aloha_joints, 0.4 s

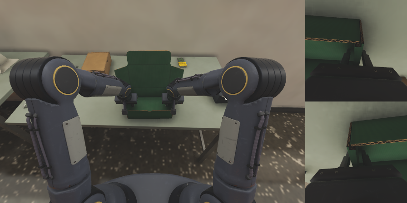R joints -23 42 -10 99 -36 30 42, 544 -104 824, 34 0 -94, 0 100 0, 34. L joints -22 39 -15 101 -30 27 32, 542 138 824, 34 0 -94, 1 100 0, 34. Torso joints 432. Base. Head 0 50. Camera 50 0 1442, 64 0 -77, 0 -100 0
[-0.381, 0.688, -0.263, 1.766, -0.515, 0.471, 0.565, 0.31, -0.393, 0.725, -0.179, 1.731, -0.627, 0.522, 0.732, 0.31, 0.432, 0.000, 0.000, 0.000, 0.001, 0.872]

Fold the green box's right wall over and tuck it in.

[-0.383, 0.686, -0.265, 1.769, -0.518, 0.466, 0.567, 0.31, -0.393, 0.718, -0.180, 1.736, -0.628, 0.520, 0.730, 0.31, 0.432, 0.000, 0.000, 0.000, 0.001, 0.872]
